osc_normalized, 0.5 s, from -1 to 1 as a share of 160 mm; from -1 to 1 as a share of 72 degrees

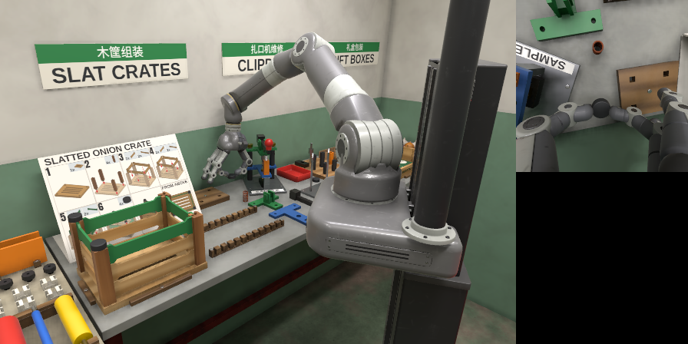R 562 -421 73, 2 11 -99, 67 73 10, 24, tips 0 -26 158, 30 101 173, 0 21 160, -30 100 174. Base. Camera 54 801 570, 29 -89 -34, -95 -31 0

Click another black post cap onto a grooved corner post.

[-0.251, 0.672, 0.482, -0.027, 0.001, 0.057, 0.88, 0.000, 0.000, 0.000, 0.000, 0.000, 0.000, 0.000, 0.000, 0.000, 0.000, 0.000, 0.000, 0.000, 0.000, 0.000]
